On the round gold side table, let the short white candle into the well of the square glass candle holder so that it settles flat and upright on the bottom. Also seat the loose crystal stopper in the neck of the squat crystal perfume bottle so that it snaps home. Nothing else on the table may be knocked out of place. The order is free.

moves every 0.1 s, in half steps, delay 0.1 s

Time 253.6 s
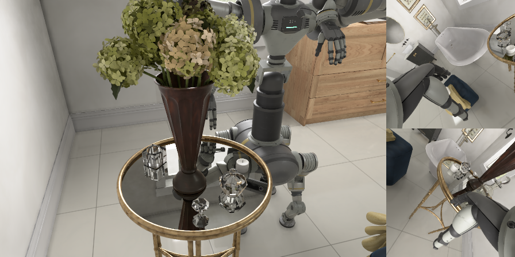C529 R514640517500600500504500400080t513489603i520589604m505590605r491533558l482532552e475529557 L608571497500600500485500599081t513510603i518411604m503410605r489410602l476412586e684531528

R505500489496498501500
R509498482492498500500l500500499
R512498474488498499500
R514496467485498500500e485536516
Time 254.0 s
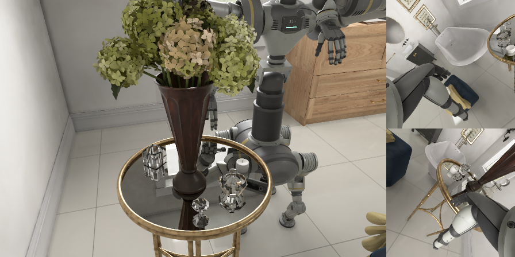C529 R515640513500600494505494400080t513489603i520589604m505590605r491534555l482533550e474532558 L608571497500600500485500599081t513510603i518411604m503410605r489410602l476412586e684531528

R516494461483500501500e481546522
R517492455479500502500e481554524
R518490451477502502500e483562522
R521486444477504502500e487568523
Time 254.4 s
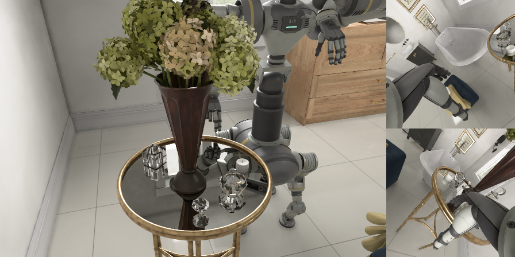C529 R519638504499598481506481402080t513489603i520589604m505590605r491534555l482533550e470544563 L608571497500600500485500599081t513510603i518411604m503410605r489410602l476412586e684531528

R517482440474504503500e489576522
R515476440474506505500
R513472439474510505500
R512472439476514505500
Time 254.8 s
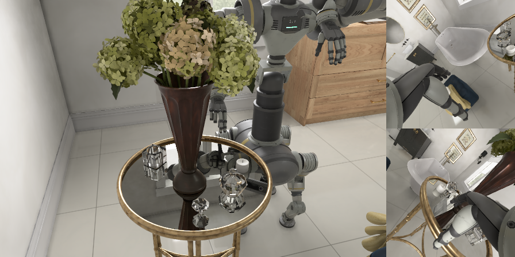C529 R522633490495593463502463407080t513489603i520589604m505590605r491534555l482533550e469562568 L608571497500600500485500599081t513510603i518411604m503410605r489410602l476412586e684531528

R507470442477516506500e516604517
R502468444480520505500e525606514
R500470450484522504500e533606508
R499472454489522503500e543604502
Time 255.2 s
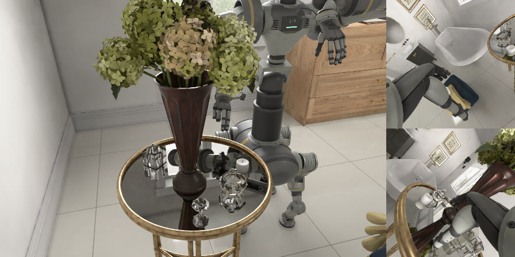C529 R523625476484585449490448415080t513489603i520589604m505590605r491534555l482533550e474585570 L608571497500600500485500599081t513510603i518411604m503410605r489410602l476412586e684531528

R495476459493524502500e552602499
R496480465498524501500e562598493
R498486472502524499500e570592489
R500492477507522496500e577586485
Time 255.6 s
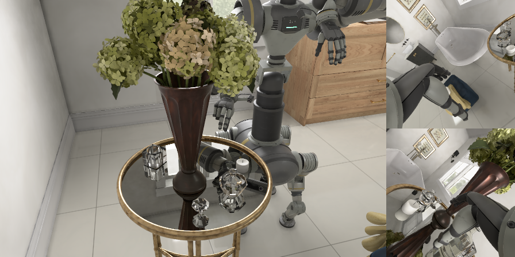C529 R522621468476584451477446419080t513489603i520589604m505590605r491534555l482533550e487606569 L608571497500600500485500599081t513510603i518411604m503410605r489410602l476412586e684531528

R505500483510520495500e584578483
R510506488515516492500e587568480
R515508492517514490500e590558478
R521512494520510489500e592550477
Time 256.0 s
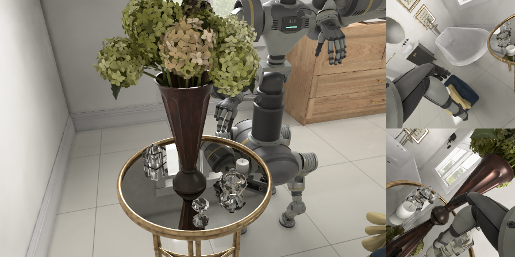C529 R523622465474589463463455419080t513489603i520589604m505590605r491534555l482533550e506622564 L608571497500600500485500599081t513510603i518411604m503410605r489410602l476412586e684531528

R528516498520506487500e592542477
R533518501520502487500e588534478
R537516500520500487500e585524479
R541514502520496487500e581516480
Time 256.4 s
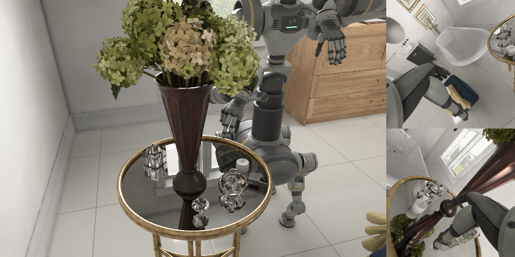C529 R531626465484597480456475414080t513489603i520589604m505590605r491534555l482533550e526630559 L608571497500600500485500599081t513510603i518411604m503410605r489410602l476412586e684531528

R540514505520494487500e574512482
R538514505518494487500e567508484
R539512503516494488500e558504486
R534508504511494491500e549502489
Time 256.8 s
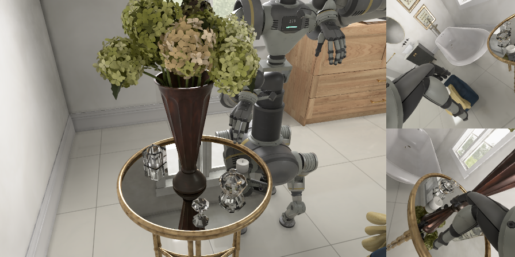C529 R539629466493599492458490410080t513489603i520589604m505590605r491534555l482533550e541631555 L608571497500600500485500599081t513510603i518411604m503410605r489410602l476412586e684531528

R530506505509494492500e542500493
R524504503509494492500e531498492
R516502503506496495500e521498494
R508502502502498499500e511500497
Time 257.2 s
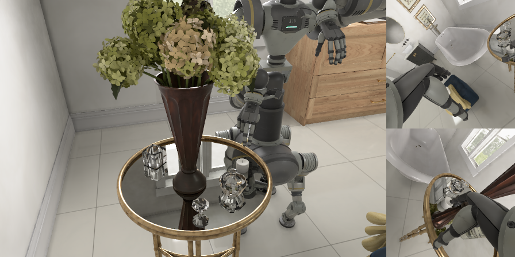C529 R545630467499600499462499408080t513489603i520589604m505590605r491534555l482533550e548631554 L608571497500600500485500599081t513510603i518411604m503410605r489410602l476412586e684531528

hold
hold
hold
R496500493t500503501i500494501m500497500
R491502481t500507501i500490501m500493500e477494485
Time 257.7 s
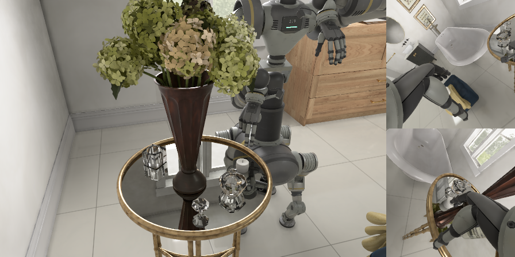C529 R546630468500600500462500407080t513489603i520589604m505590605r491534555l482533550e549631553 L608571497500600500485500599081t513510603i518411604m503410605r489410602l476412586e684531528

R483506464501498498500t500510501i500488501m500490500e452486473
R475508449i500495500m500489500e442478464
R470508439t500505500i500496500m500495500e458474459
R468508437t500505500m500495500
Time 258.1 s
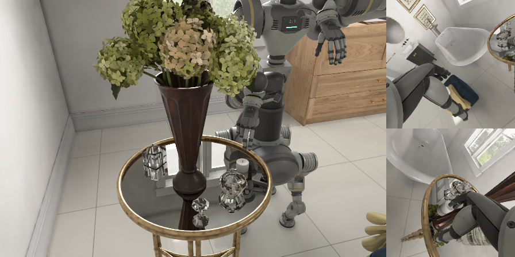C529 R541631459500600500463500407066t513499605i520577606m505578605r491534555l482533550e538627546 L608571497500600500485500599081t513510603i518411604m503410605r489410602l476412586e684531528

R474510445t500512501i500494500m500495500r500500499
R481512459t500501500i500499500m500499500r501500500
R487510473t500506500i500497500m500497500r501500500
R492508485t500497499i500502500m500501500r500500501
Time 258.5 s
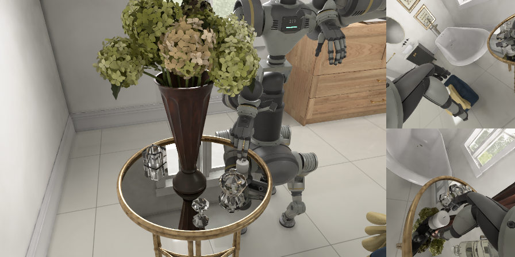C529 R536634447500600500463500407055t513506605i520573606m505575605r492534555l482533550e537623540 L608571497500600500485500599081t513510603i518411604m503410605r489410602l476412586e684531528

R496504493
hold
Rt500498500
hold
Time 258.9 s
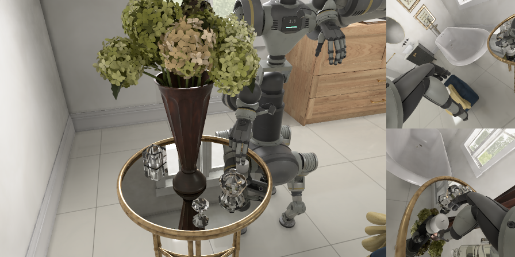C529 R535634446500600500463500407059t513504604i520575606m505575605r492534556l482533550e537623540 L608571497500600500485500599081t513510603i518411604m503410605r489410602l476412586e684531528

hold
R499508502t500504500i500497500m500496500
R499516502t500505500i500499500m500498500
R499522502t501521499i500491500m500491499r500500498l500500499
R499524502t500502500i500499500m500498500r500500499l501500500
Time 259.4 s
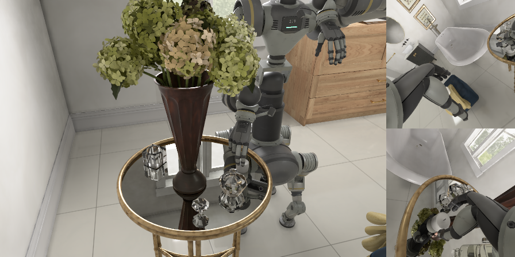C529 R535638447500600500463500407042t513515604i520570606m505569605r492534555l482533550e537624541 L608571497500600500485500599081t513510603i518411604m503410605r489410602l476412586e684531528

R499522502t500508499i500495499m500495499
R500516500t499492500i500502499m500502500r500500501l500500501
R500508500t500494500i500501500
hold
